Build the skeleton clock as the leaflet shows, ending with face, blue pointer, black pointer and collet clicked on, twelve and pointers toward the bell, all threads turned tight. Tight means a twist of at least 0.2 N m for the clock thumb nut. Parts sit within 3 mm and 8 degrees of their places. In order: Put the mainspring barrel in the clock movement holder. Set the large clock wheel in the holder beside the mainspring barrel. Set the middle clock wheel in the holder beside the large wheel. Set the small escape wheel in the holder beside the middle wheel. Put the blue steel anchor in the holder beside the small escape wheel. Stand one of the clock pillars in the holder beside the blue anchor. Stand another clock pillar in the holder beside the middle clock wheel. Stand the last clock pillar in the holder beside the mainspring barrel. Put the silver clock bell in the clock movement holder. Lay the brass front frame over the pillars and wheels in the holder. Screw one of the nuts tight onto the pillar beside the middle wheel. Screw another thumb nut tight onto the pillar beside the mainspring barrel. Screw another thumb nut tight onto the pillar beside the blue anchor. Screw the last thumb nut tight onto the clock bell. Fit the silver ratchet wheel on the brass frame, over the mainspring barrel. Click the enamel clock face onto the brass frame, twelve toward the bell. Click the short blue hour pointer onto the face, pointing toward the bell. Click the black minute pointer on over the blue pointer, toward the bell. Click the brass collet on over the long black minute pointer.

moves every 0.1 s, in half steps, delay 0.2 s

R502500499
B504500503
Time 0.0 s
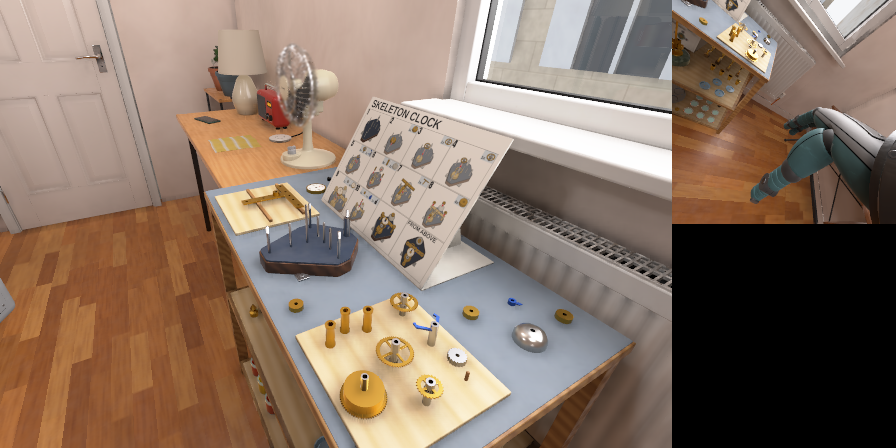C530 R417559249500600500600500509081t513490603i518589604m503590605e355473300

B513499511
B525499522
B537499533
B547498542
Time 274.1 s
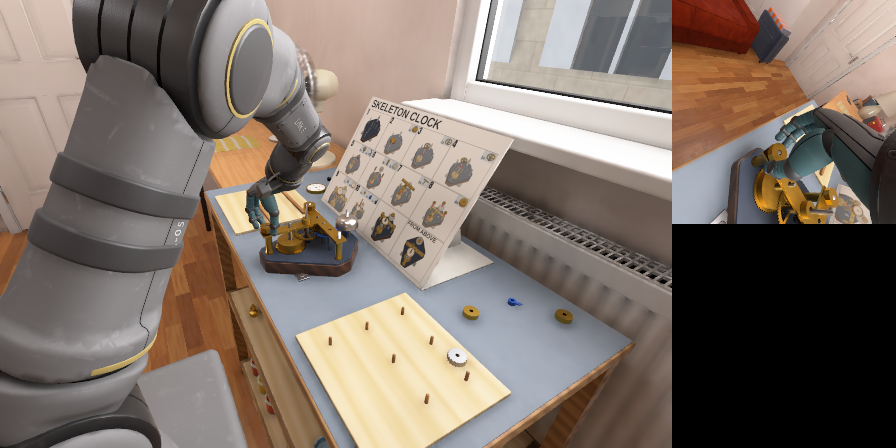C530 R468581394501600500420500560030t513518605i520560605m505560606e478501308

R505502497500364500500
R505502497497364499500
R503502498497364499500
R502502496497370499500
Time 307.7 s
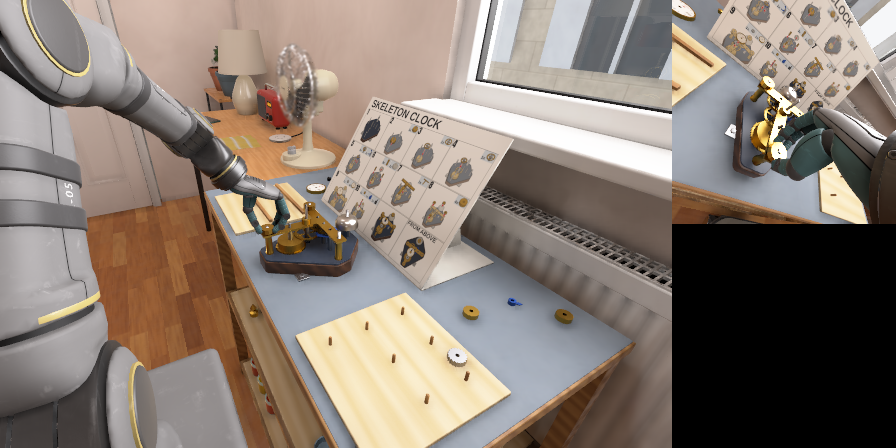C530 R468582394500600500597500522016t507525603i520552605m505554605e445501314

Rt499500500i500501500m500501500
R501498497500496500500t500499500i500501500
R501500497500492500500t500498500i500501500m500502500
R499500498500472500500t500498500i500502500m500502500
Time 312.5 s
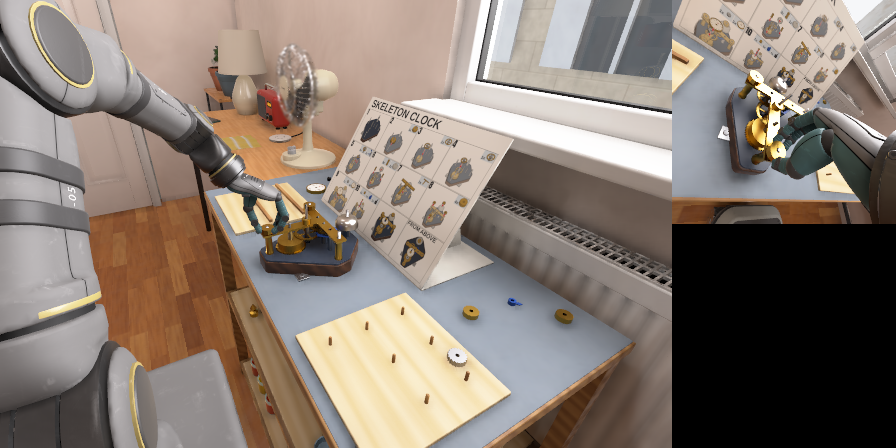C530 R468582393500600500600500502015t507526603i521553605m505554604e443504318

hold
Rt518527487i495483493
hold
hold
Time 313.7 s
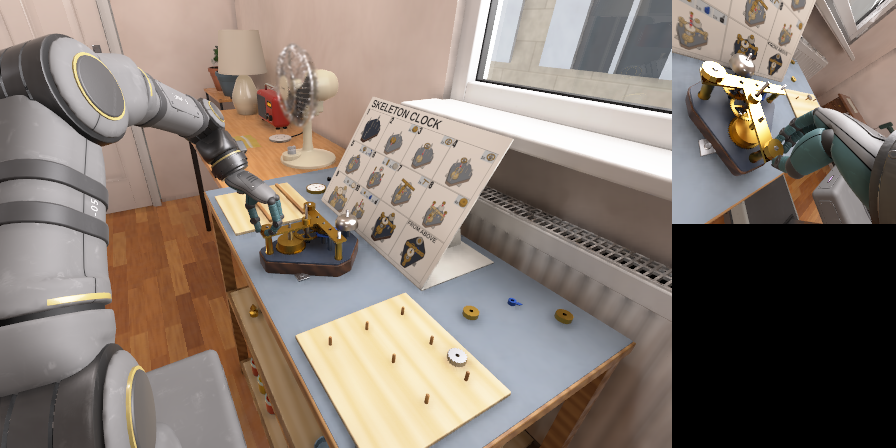C530 R468582393500600499589499454012t508528603i519555605m505550603e441513328

R507496507503494501500t505507499i499495499m500498500
R506496506503492501500t500499500i500501500m500501500
R506496506501492502500t501499500
R505498504500492500500t502499500i500502500m500502500
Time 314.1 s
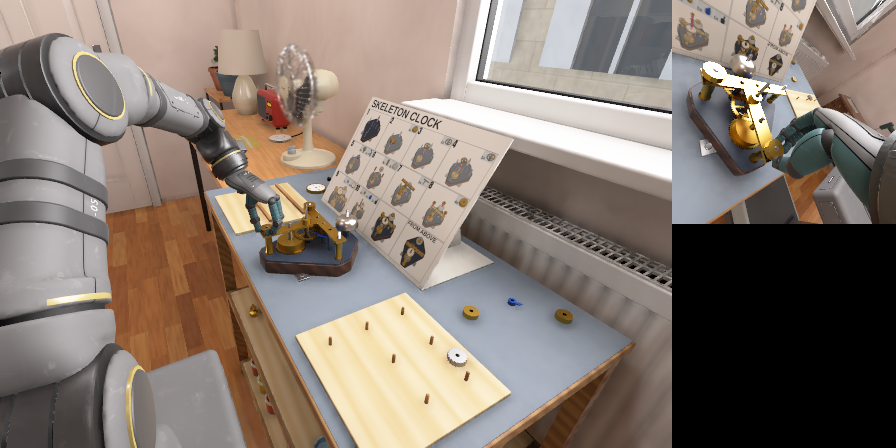C530 R468582393500600500589500455013t507527603i519555605m505551604e441513328

R504498502500486500500t502498500i500502500m500502500
R504498502500464500500t504494500i500505500m500505500
R504498502501440502500t506493501i501504500m501507501
R503498501500418500500t508493501i501502500m501508501
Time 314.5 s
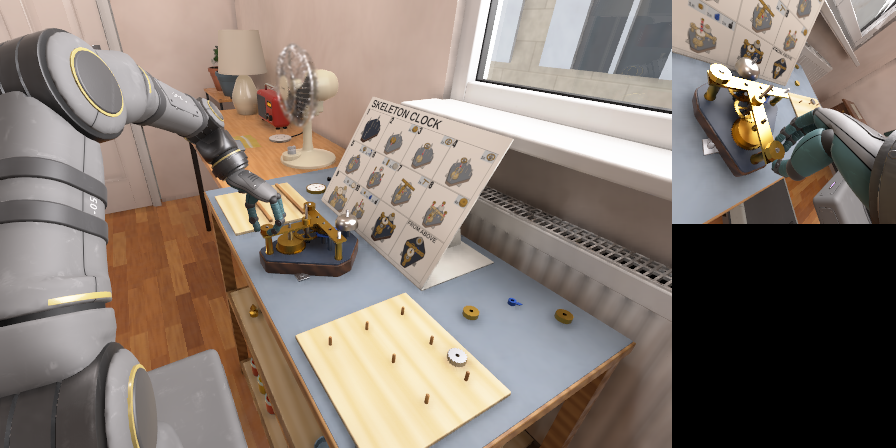C530 R468582393500600499592500460019t506524603i519558605m505554604e441512327

R501498497500408500500t505496501i501499500m501505501
R498498497500430500500t502500501m500501501
R499500498500460500500t500501500m500499500
R500500500
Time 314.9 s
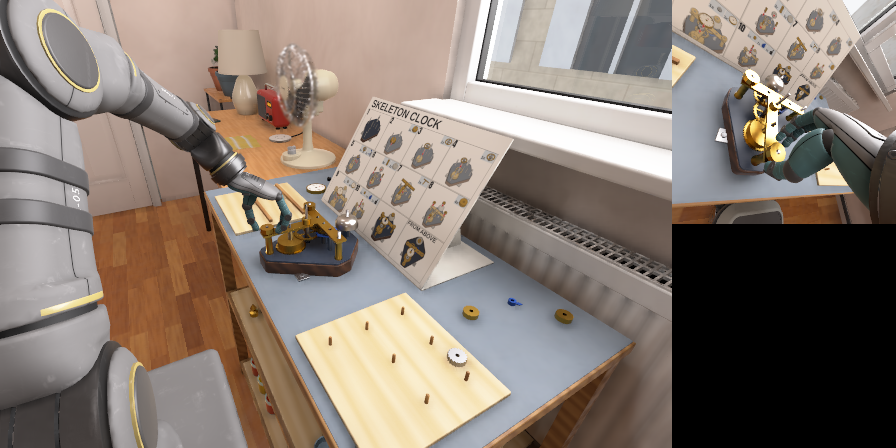C530 R468582394500600499600500504032t513517604i520560605m506562605e443505319

hold
hold
hold
R503482498
R508468497
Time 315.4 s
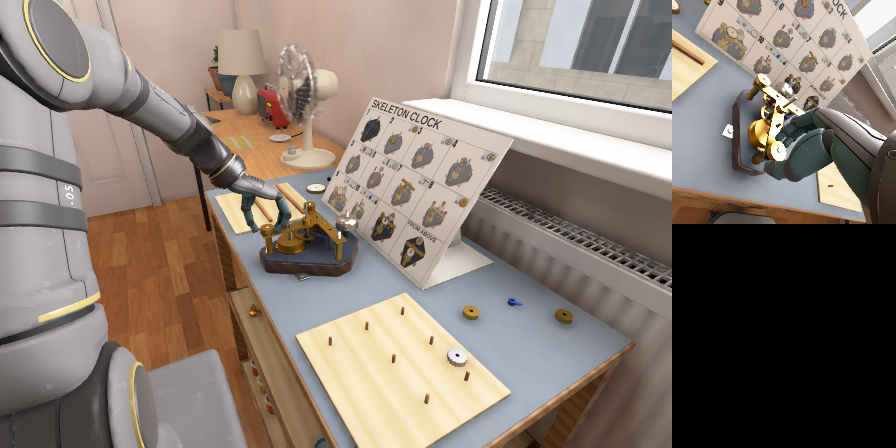C530 R468582394500600499599500515029t513518604i520560605m506560605e444502316

R535464488501496502500
R567472480501494502500
R599484469500492500500
R621492463500492500500
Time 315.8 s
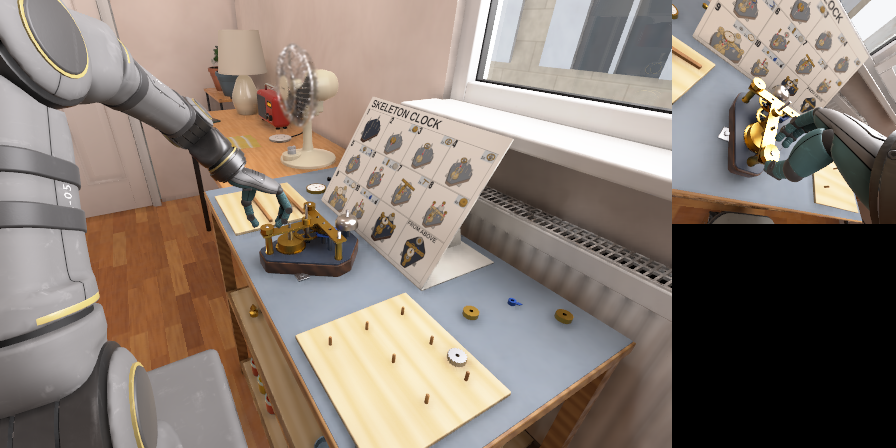C530 R469578393500600500599500515029t513518604i520560605m506560605e445501314

R630498459500490500500
R635502459500490500500
R635504459500490500500
R635506459500490500500
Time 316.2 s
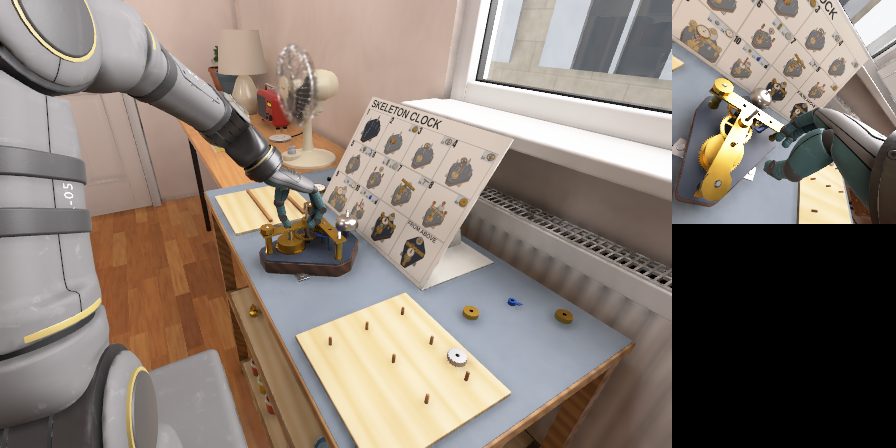C530 R487576388500600500598500520029t513518604i520560605m506560605e451498309

R635508459500490500500
R636508458502490499500
R636508458502490499500
R635510456502490499500
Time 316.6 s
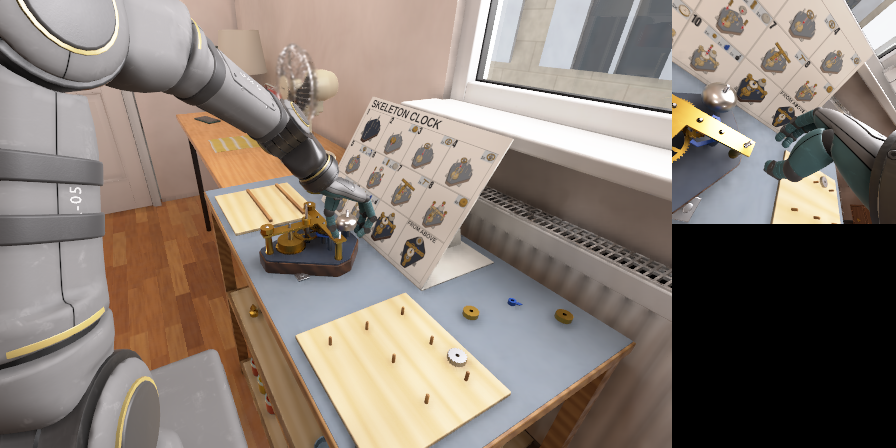C530 R509577382499600499597501526029t513518604i520560605m506560605e457496307

R635510459502490499500
R635510459500490500500
R635512459500488500500
R635514459502488499500
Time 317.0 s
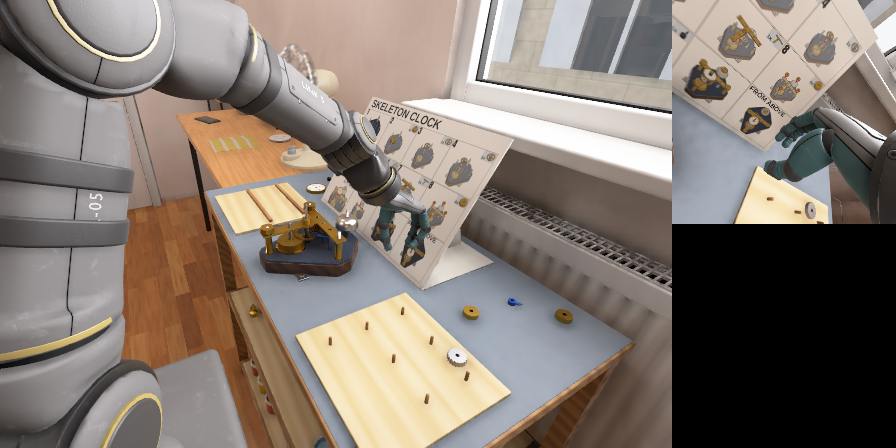C530 R531579375500600500595500531029t513518604i520560605m506560605e464498309

R635514459502490499500
R634516457502490499500
R634518457502490499500
R634520457502490499500
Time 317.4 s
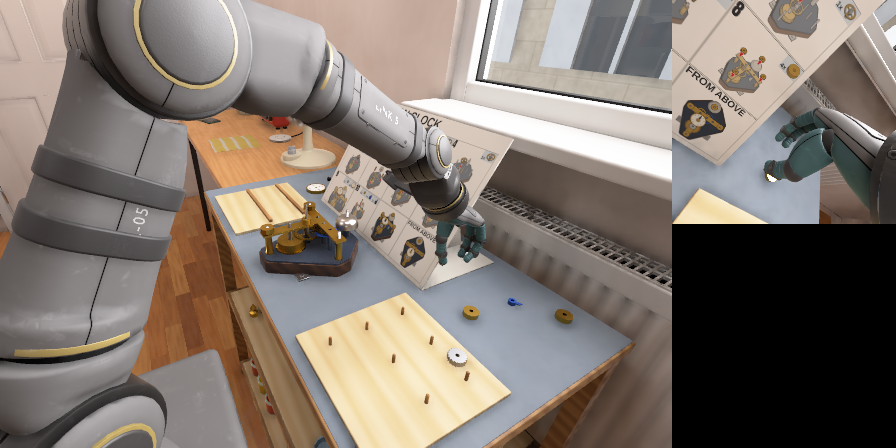C530 R553581368499600500593501537029t513518604i520560605m506560605e476501310

R632522458502490499500
R628524461500490500500
R618526462502490499500
R602528467502492499500
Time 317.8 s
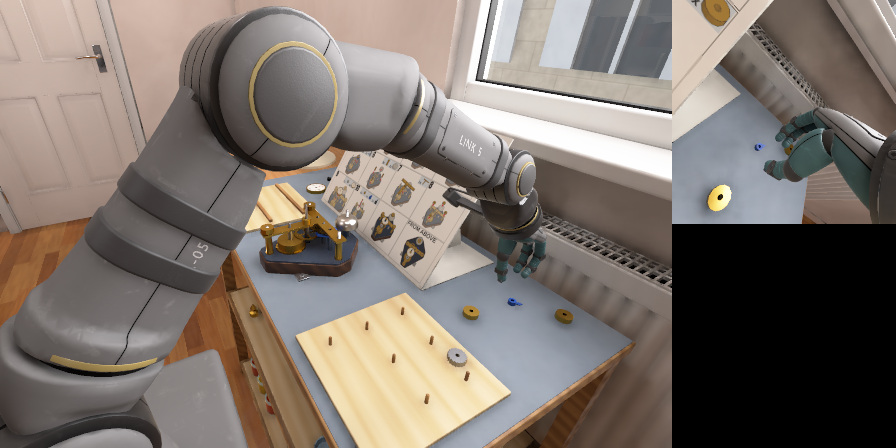C530 R575585362499600500591501543029t513518604i520560605m506560605e491509309

R577530476502494499500
R552532485
R528528492
R512524497499498498500
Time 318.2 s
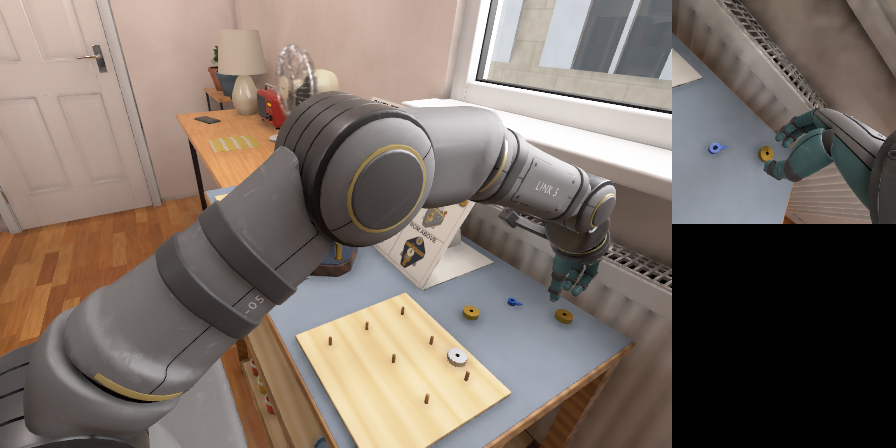C530 R593589356499600500588501547029t513518604i520560605m506560605e505520306

R503518498
R502514499
hold
hold
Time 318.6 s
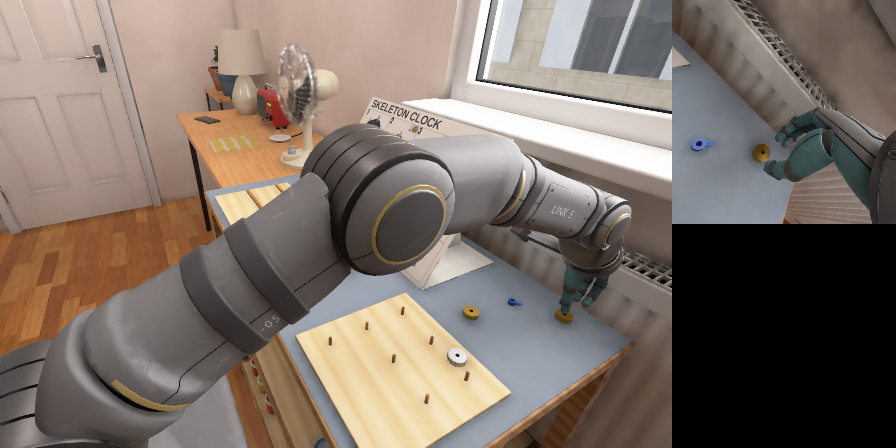C530 R596594355500600500588500548029t513518604i520560605m506560605e508525306

hold
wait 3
R497498499
hold
hold
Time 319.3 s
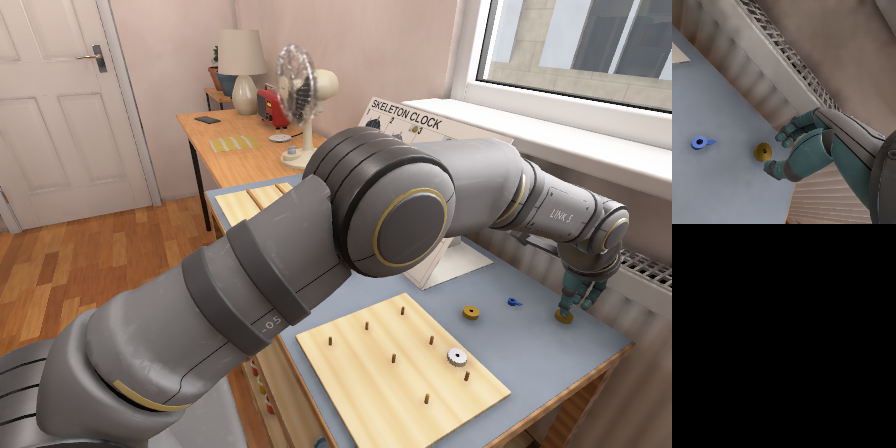C530 R596595355500600500588500548029t513518604i520560605m506560605e508525306

hold
hold
R500510504t500497500i500504500m500503500
R501520509
R501530509
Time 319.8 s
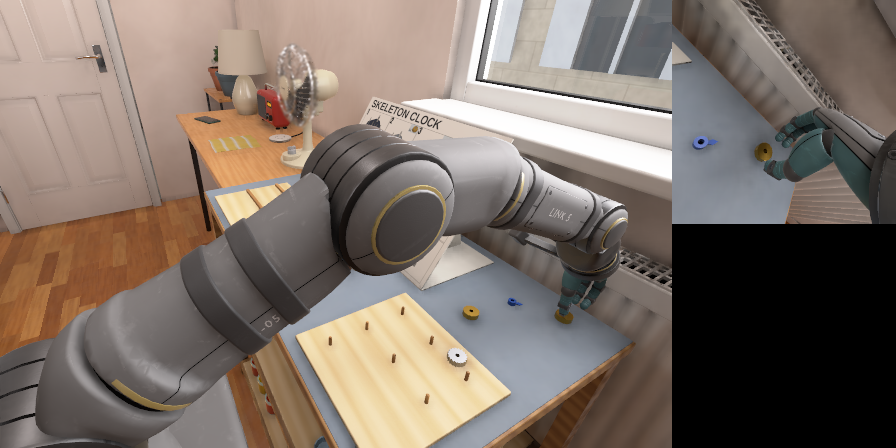C530 R596595355500600500588500548029t513518604i520560605m506560605e508525306

R501530506
R499526503
R500520500
R500514500
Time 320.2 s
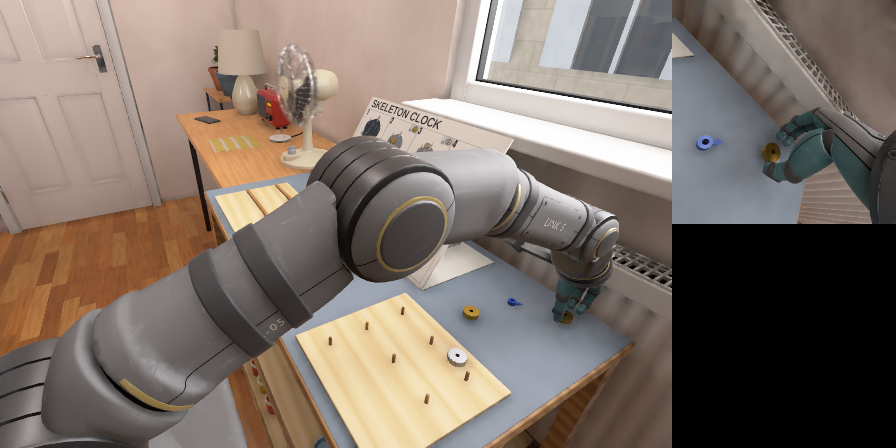C530 R596599357500600499588500548035t513516604i520564605m506563605e508527307

R500510500
R500506500
hold
hold
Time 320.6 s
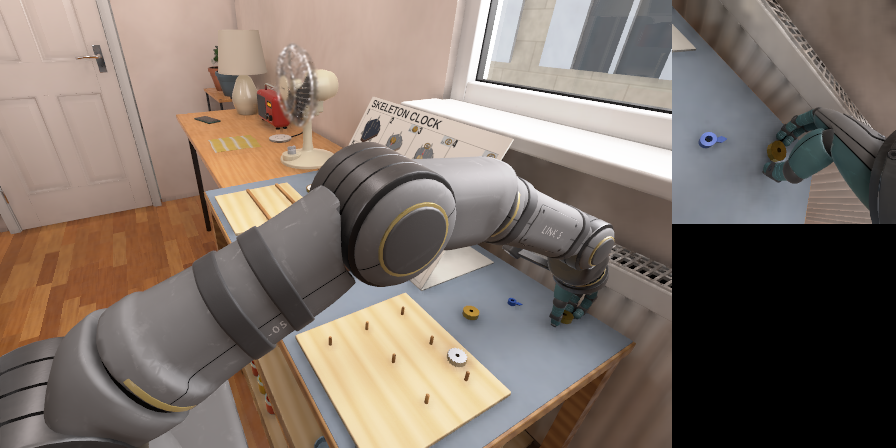C530 R596602357500600500588500548035t513515604i520564605m506563605e509528308

R499500498
R499498498
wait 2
R502498499t500503500i500497500m500498500
Rt500505500i500495500m500495500
Ri500495500
Rt500504500i500495500m500495500
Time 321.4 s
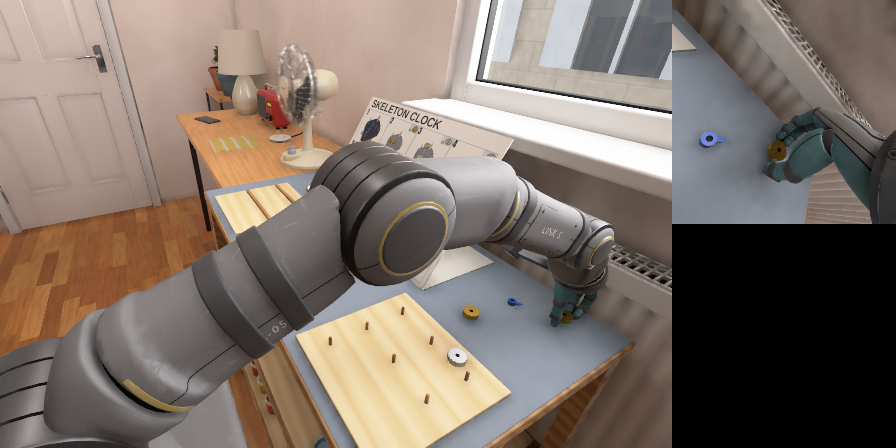C530 R596602357500600500588500548033t513517604i520563605m506562605e509528308

Rt500504500i500495500m500495500
Ri500495500m500495500
Rt500504500i500495500m500495500
Rt500499500i500499500m500495500
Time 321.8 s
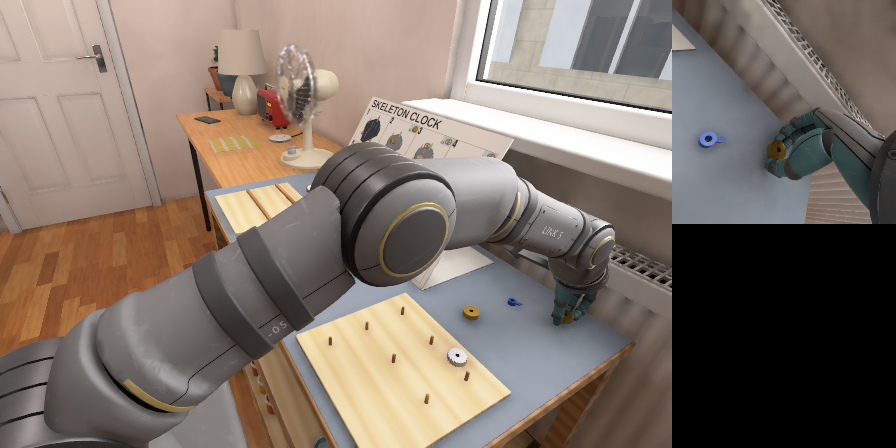C530 R596601357500600500588500548022t513521604i520556605m506556605e509528308

Rt500503499i500498499m500499499
Rt500505499
Rt500507499i500497499m500500499
hold
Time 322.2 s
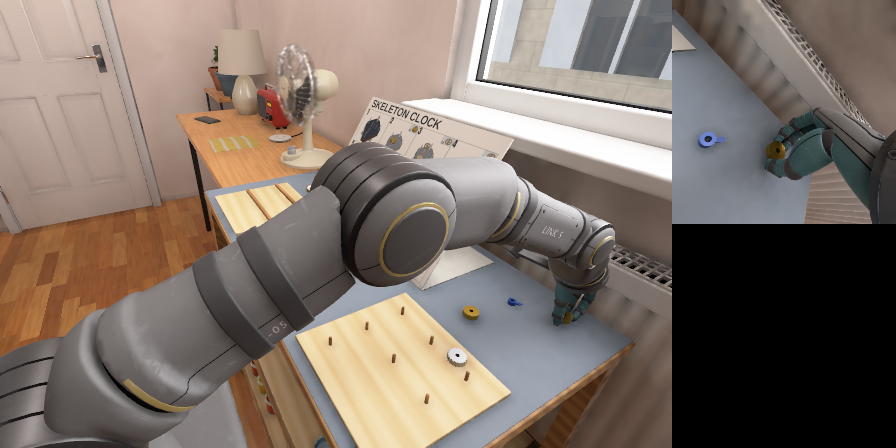C530 R596601357500600500588500548020t513521604i520555605m506553605e509528308

Rt500505499m500498500
hold
Rt501504499
hold
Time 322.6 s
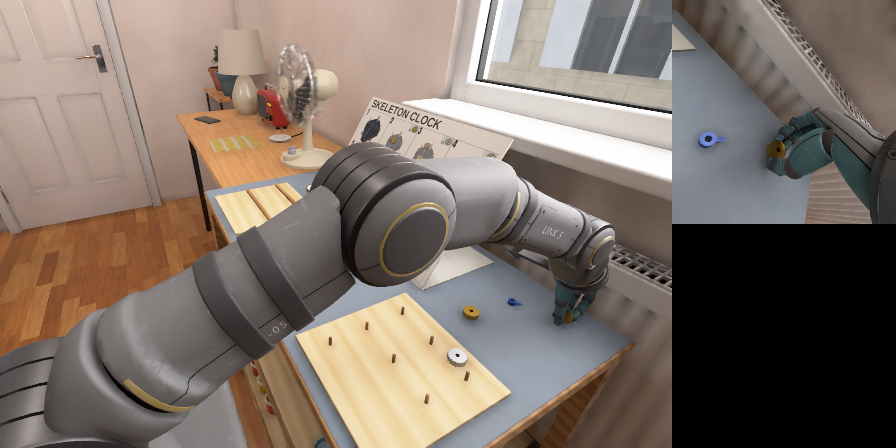C530 R596601357500600500588500548019t513523604i521555605m506554605e509528308

hold
R499486498
R499474498
R500464500
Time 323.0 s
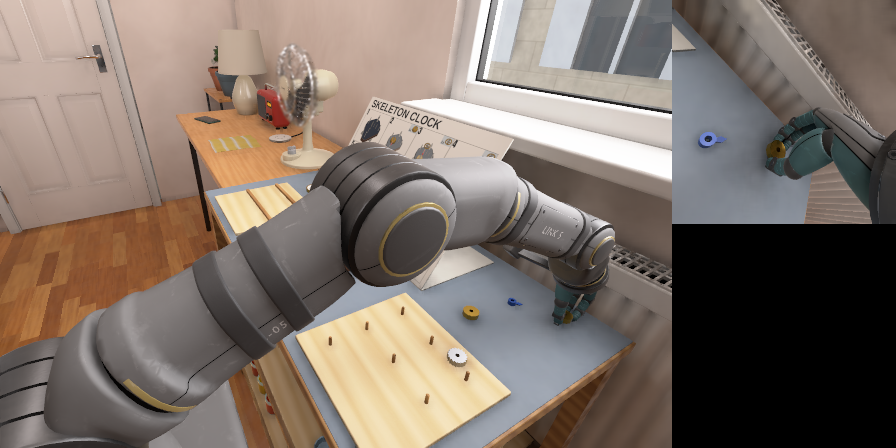C530 R596601357500600500588500548019t513522604i521555605m506554605e509528308

R500460500
R500458500
R500458500
R499458498
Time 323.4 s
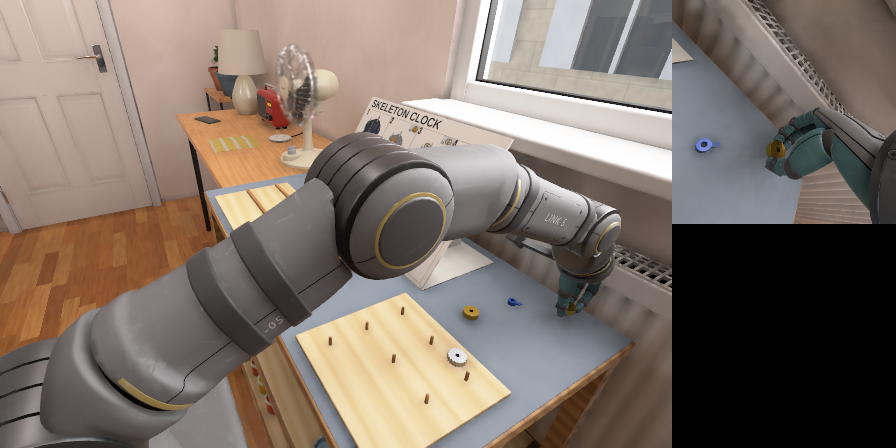C530 R596596357500600500588500548019t513522604i521555605m506554605e508526307

R500458500
R499458498
R499454498
R488444503
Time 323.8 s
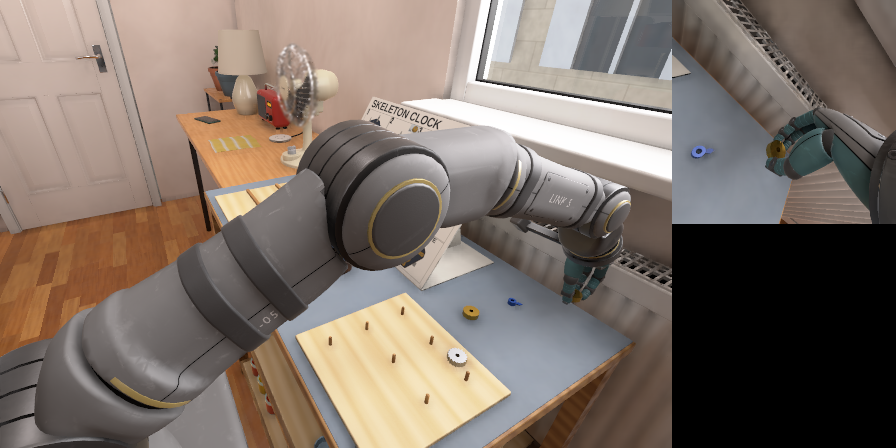C530 R596589357500600500588500548019t513522604i521555605m506554605e507524307

R473436510500498500500
R443432519500496500500
R416432528500492500500
R393438536501490502500
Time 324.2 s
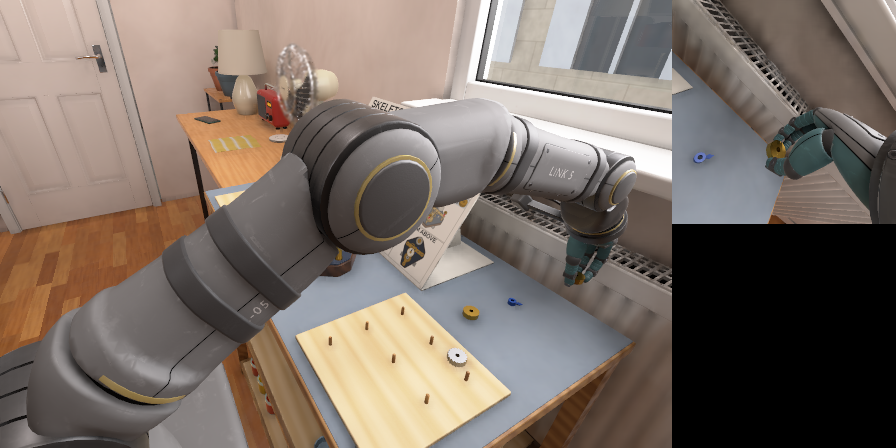C530 R593580358500600500587500548019t513522604i521555605m506554605e505520306

R379446540501490502500
R373454541501490502500
R369460543500490500500
R369466543498490501500
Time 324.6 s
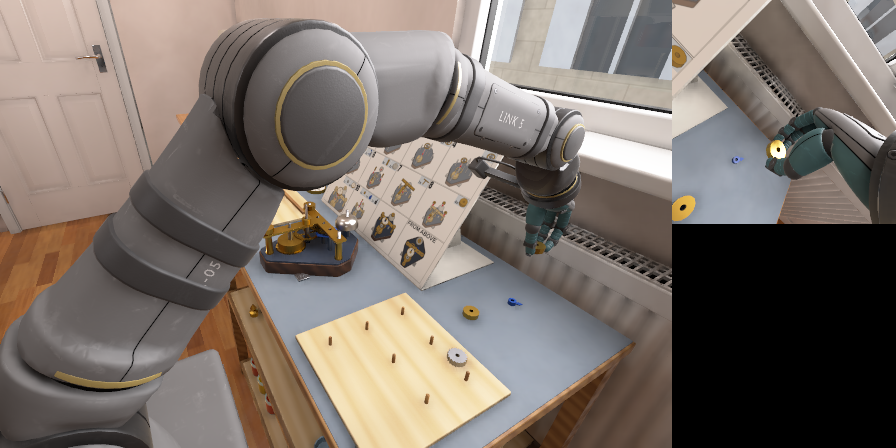C530 R576570364500600500585500553019t513522604i521555605m506554605e494508305

R368472544498490501500
R368476544499488503500
R368480544501488502500
R368482544501488502500
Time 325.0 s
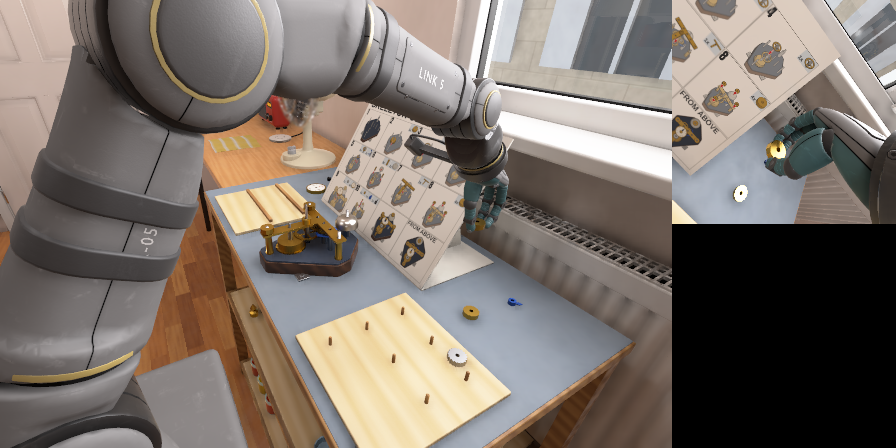C530 R555565371501600500582500558019t513522604i521555605m506554605e480500303

R368486544500490500500
R368492544498490501500
R369500546498490501500
R370508545498488501500
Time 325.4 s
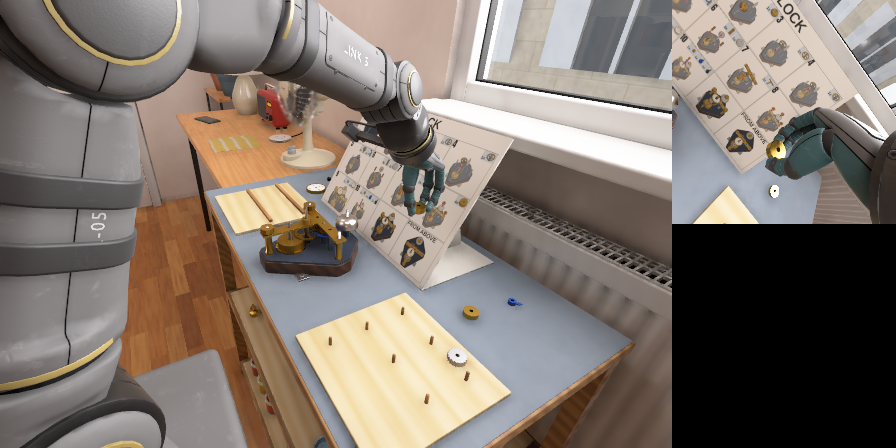C530 R532562379501600500578499563019t513522604i521555605m506554605e470495299

R375518542501490502500
R394534535501490502500
R418546527
R451554516
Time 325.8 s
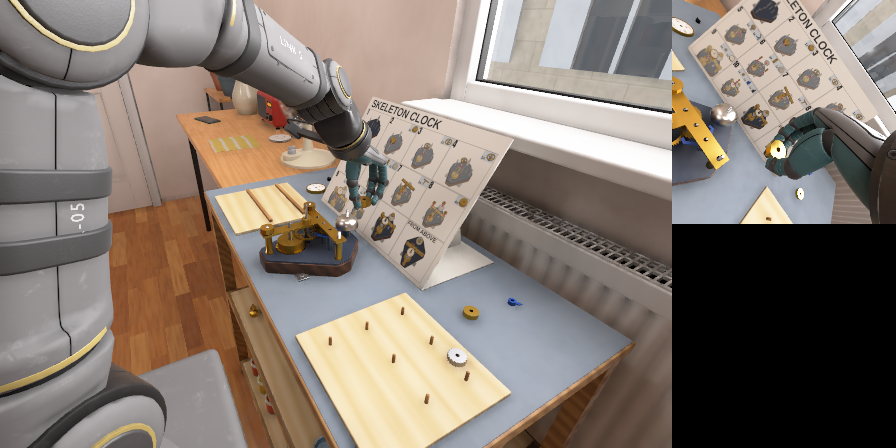C530 R511564386500600500574500567019t513522604i521555605m506554605e464494298

R475554509
R492544503
R499534498t502505499
R502522499
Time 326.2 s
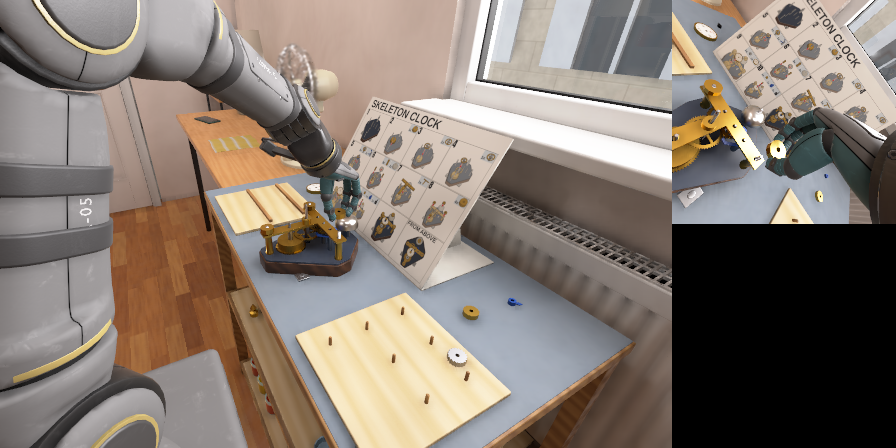C530 R503573389500600500573500569019t513522604i521555605m506554605e463494300

R502514499500498500500
R502508499
hold
hold
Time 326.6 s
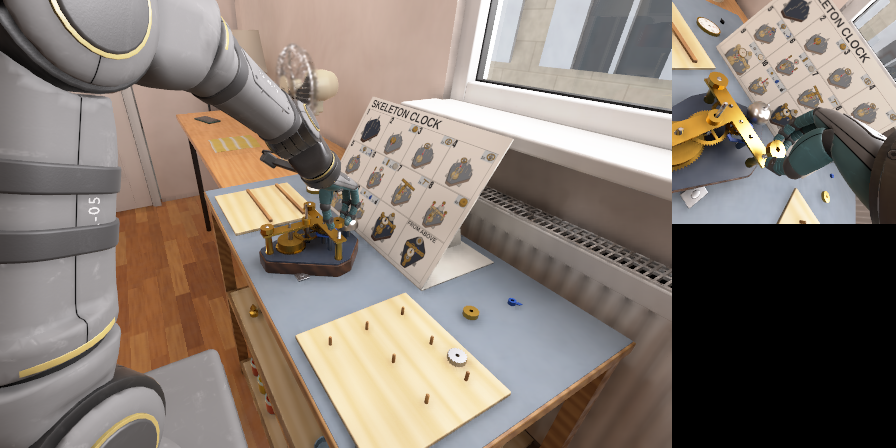C530 R502577390500600500572500569019t514522604i521555605m506553605e463495302

R502500499
R502500499
hold
Rt499505499
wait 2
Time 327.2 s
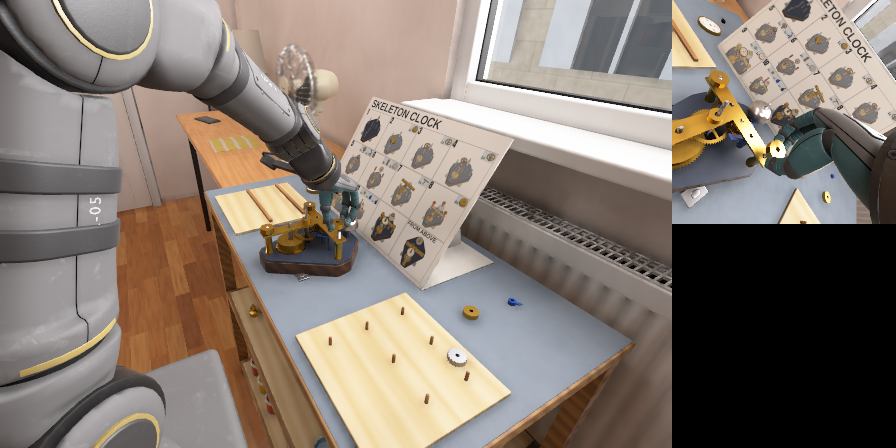C530 R502577389500600500572500569019t514522604i521555605m506553605e463495302

hold
hold
R503498498
hold
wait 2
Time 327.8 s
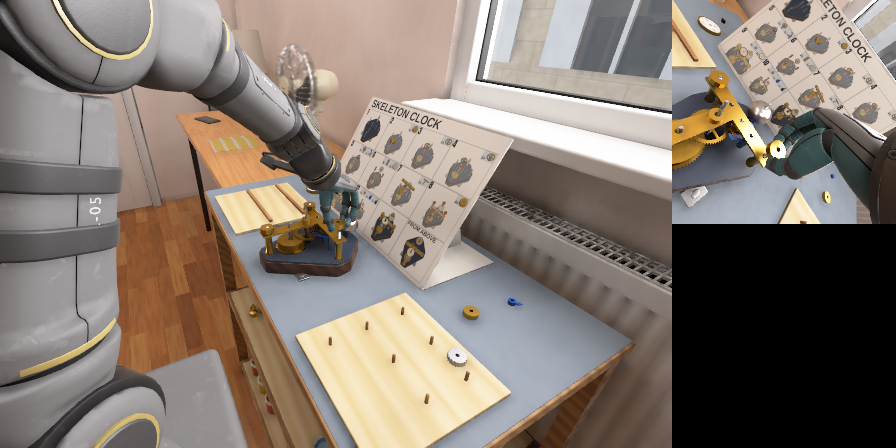C530 R502577389500600500572500569019t513522604i521555605m506553605e463495302

R503502498
R505504497
R505506497
R503504498
R502504499
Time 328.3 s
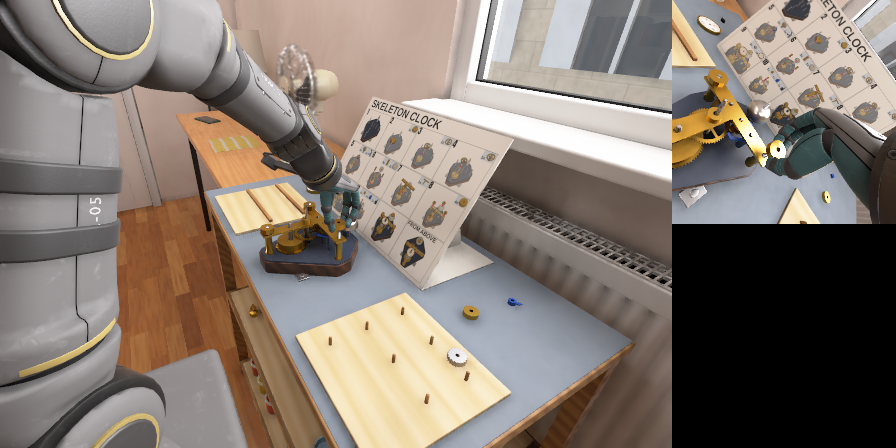C530 R503577389500600500572500569019t513522604i521555605m506553605e464495302

R502504499
R502506499
hold
R502504499
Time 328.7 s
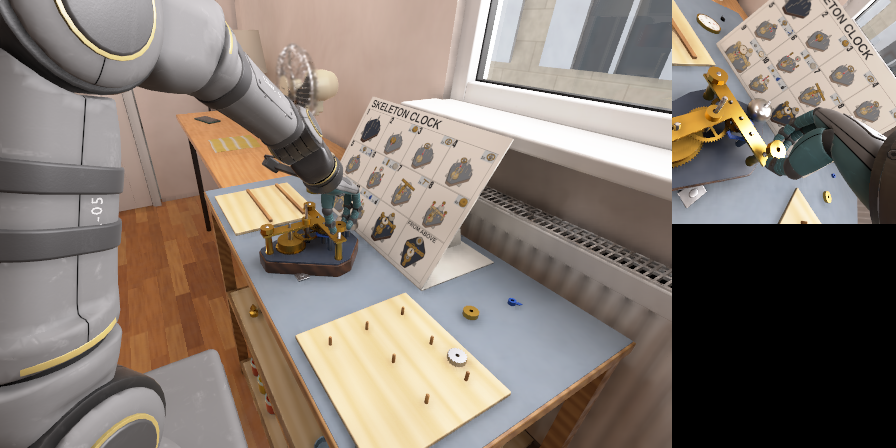C530 R503578389500600500572500569019t513522604i521555605m506553605e464495303

hold
hold
hold
R501496497
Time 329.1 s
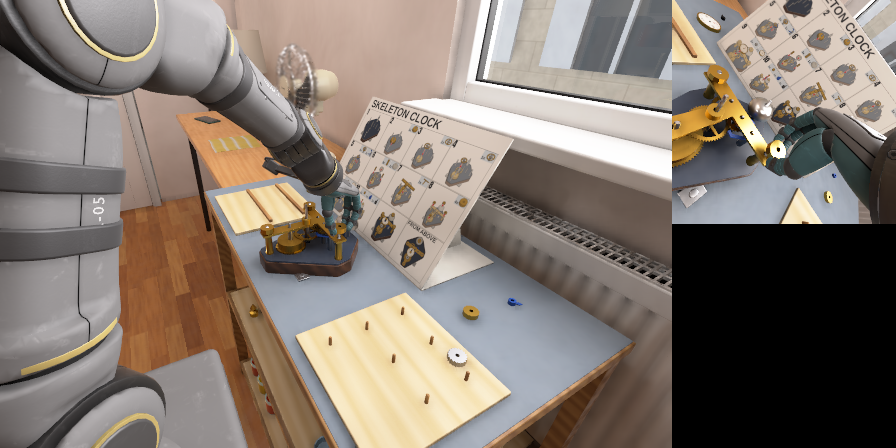C530 R503579389500600500572500569019t513522604i521555605m506553605e464495303

R501490497
R502486499
R502486499
hold
hold
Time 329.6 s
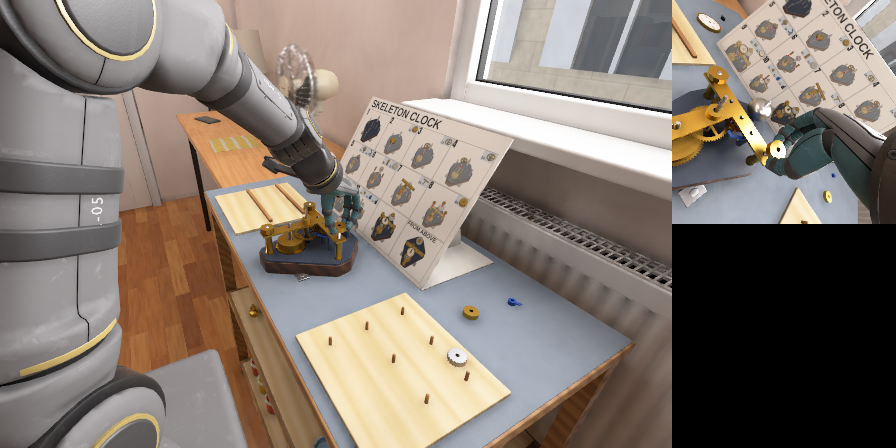C530 R503578389500600500572500569019t513522604i521555605m506554605e464495303

hold
hold
R502500499
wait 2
R500502500
hold
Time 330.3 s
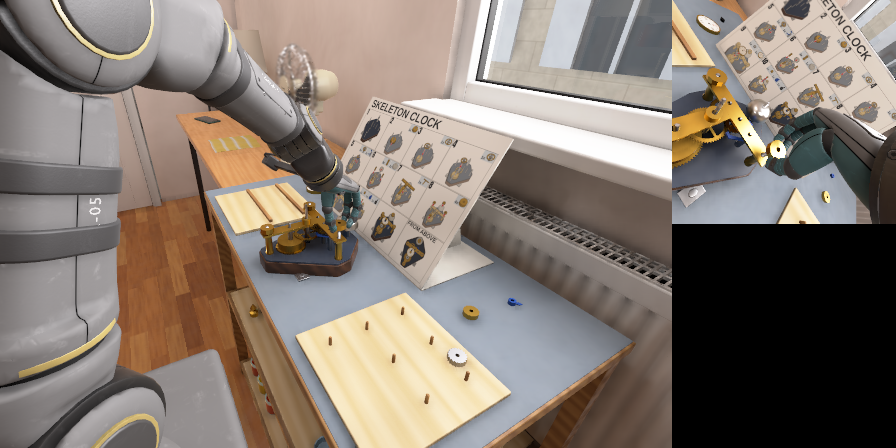C530 R503577389500600500572500569019t513522604i521555605m506554605e464495302

R500504500
R502506499
R502506499
R502506499
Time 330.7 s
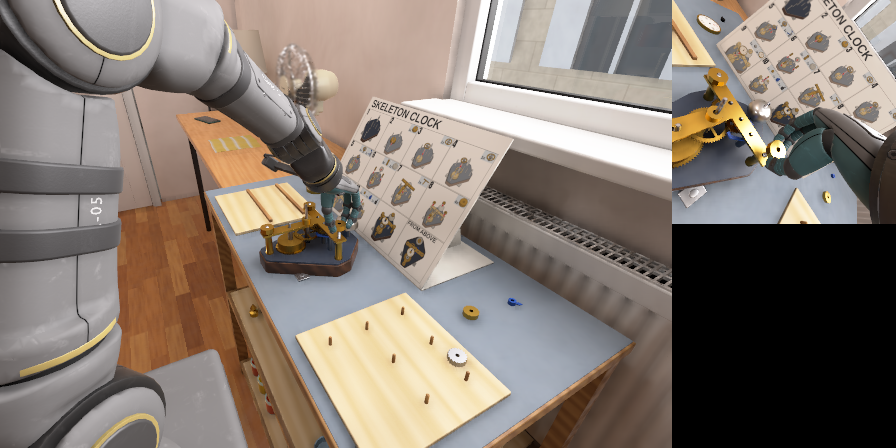C530 R503578389500600500572500569019t513522604i521555605m506554605e464495303

R502504499
R502504499
R502504499
R502504499
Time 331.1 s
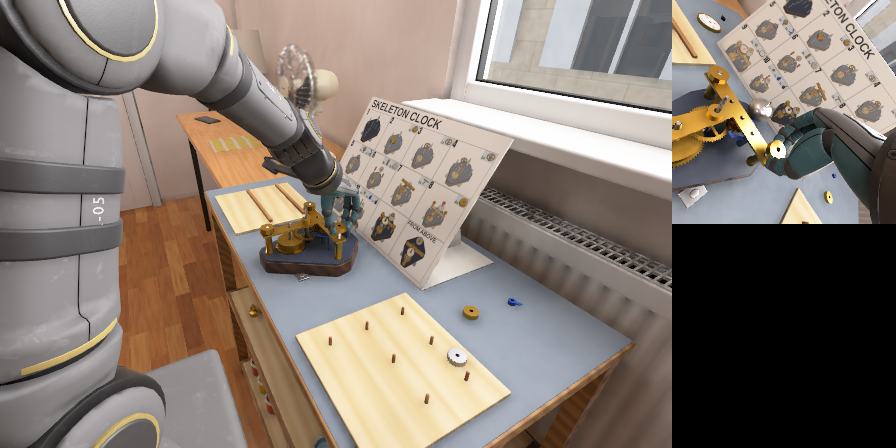C530 R503579389500600500572500569019t513522604i521555605m506554605e464495303

hold
hold
hold
R502502499
R502504499
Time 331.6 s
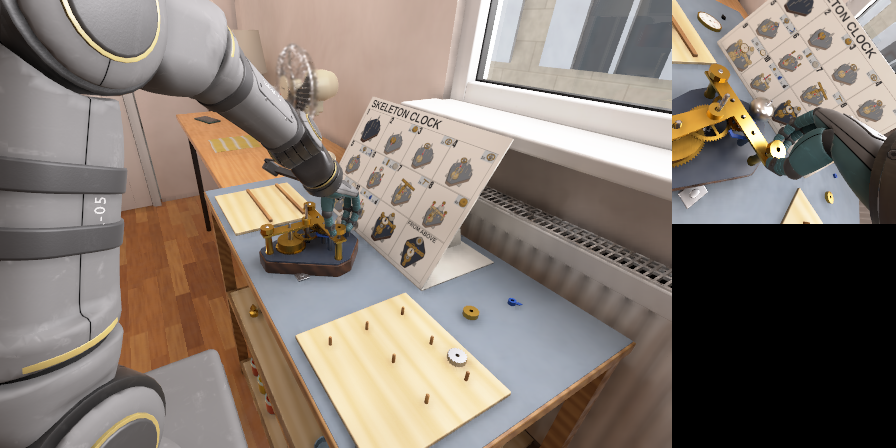C530 R503580389500600500572500569019t513522604i521555605m506554605e464496303

R502510499
R502512499
R502510499
hold
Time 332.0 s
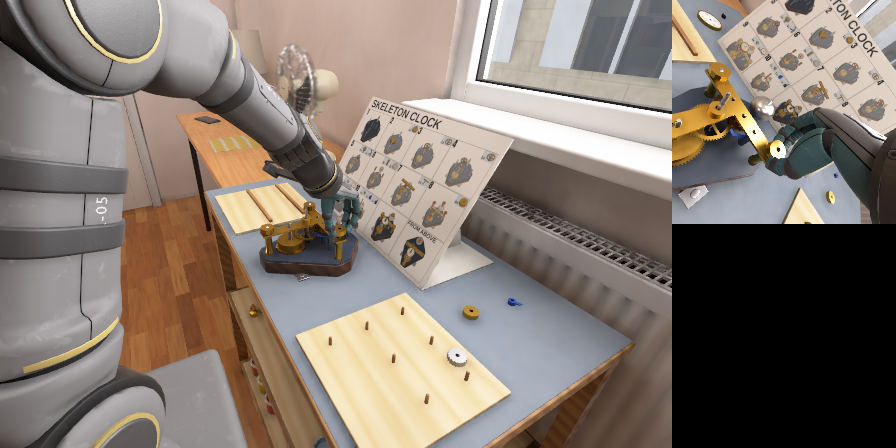C530 R503581389500600500572500569019t513522604i521555605m506554605e464496304

Rt502505499
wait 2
R500500500500516500500t501509498i499495499m500497498
R498498501500536500500t501512497i498494499m499495498
R498498501500574500500
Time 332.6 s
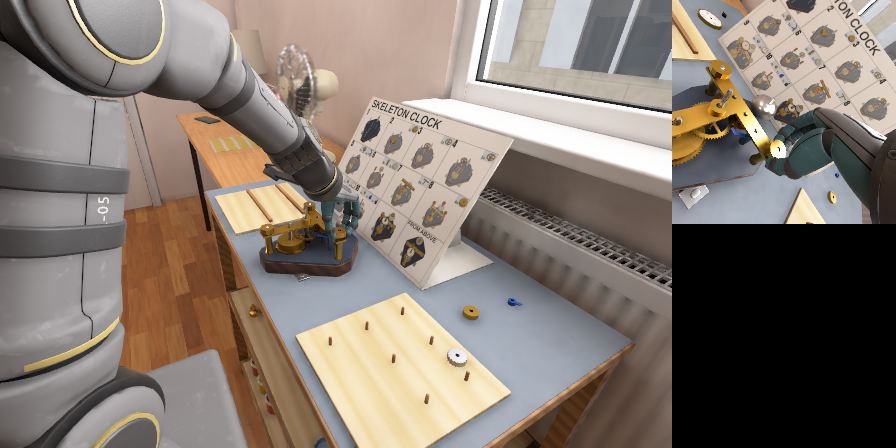C530 R503582389500600500572500569019t514522604i521555605m506553605e464496304

R500498500500608500500t502511497i499493498
R500498500500632500500
R500498500501642497500
R499498498499644498500
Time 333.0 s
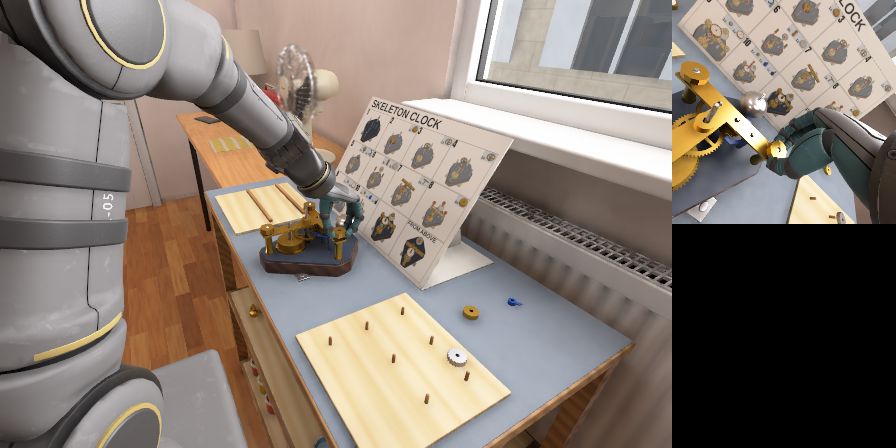C530 R503582389499600500591501541018t513523604i520555606m505553605e462498309

R499498498499646498500
R499498498499646498500
R500498500499638498500
R500498500499600498500
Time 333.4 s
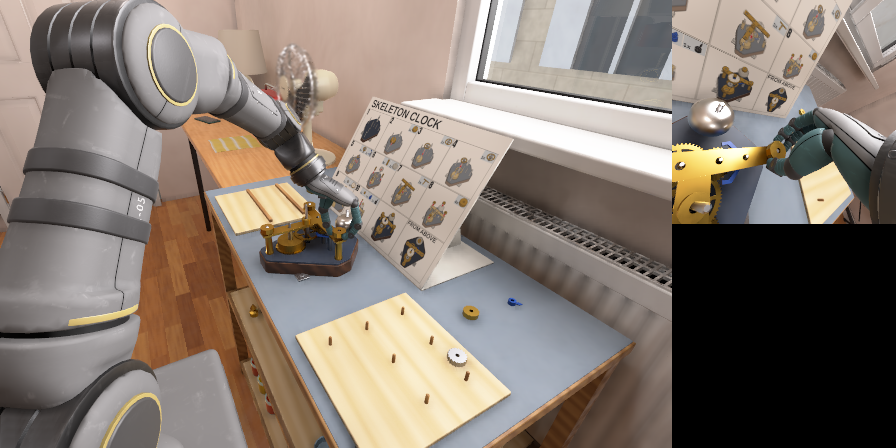C530 R503582389499600500593501463018t512522604i520554605m505552605e461508324

hold
hold
hold
R502498499501502502500
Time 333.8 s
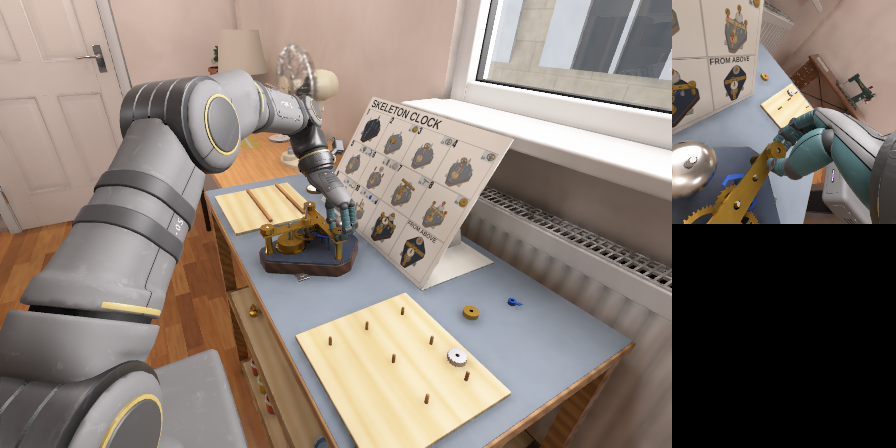C530 R502582389501600500554500416018t512523604i520554605m505553605e464521336

hold
hold
R502498499500498500500t502506499i499497499m500498499
R503496501500496500500t500499500i500499500m500499500
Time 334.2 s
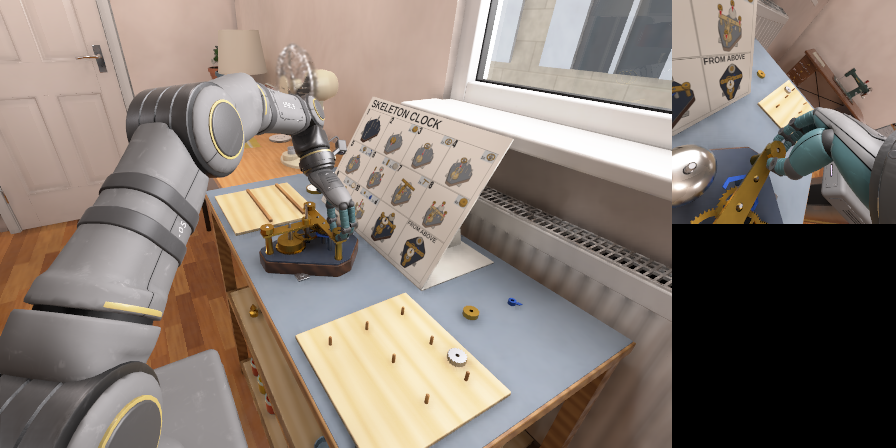C530 R502582389500600500551500414018t512523604i520554605m505553605e465522336

R503496501500494500500i500501500m500501500
R503496501500492500500t500498500i500502500m500502500
R502498499500474500500t500498500i500502500m500502500
R502498499500450500500t500497500i500503500m500503500
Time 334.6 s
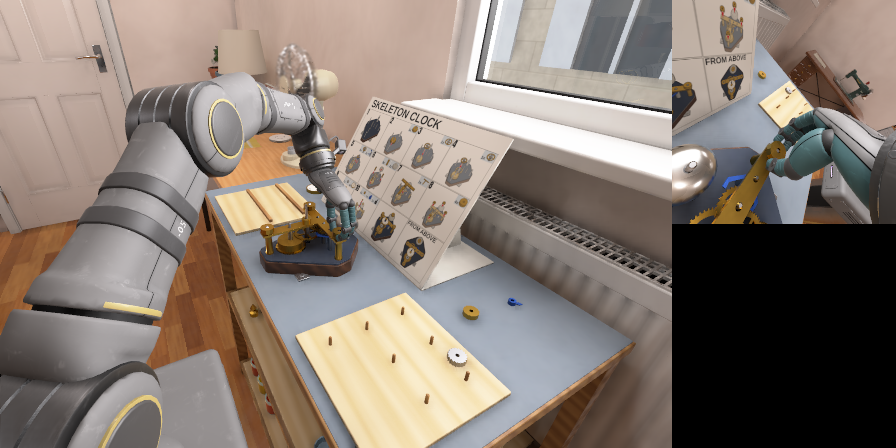C530 R502581389500600500553500415020t512521604i520555605m505553605e465522336

R502500499500418500500i500503500m500503500
R501498497500392500500t500499500i500503500m500504500
R499498498500374500500t501500500
R499498498500368500500
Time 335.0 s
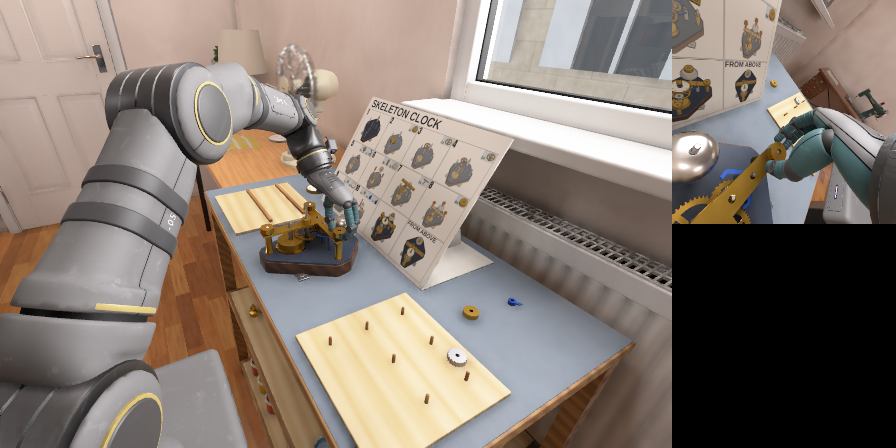C530 R503581390500600500571500430026t512519604i520558605m505557605e462516332

R499498498500366500500
R499500498500366500500
R498500497500366500500
R498500497501368502500
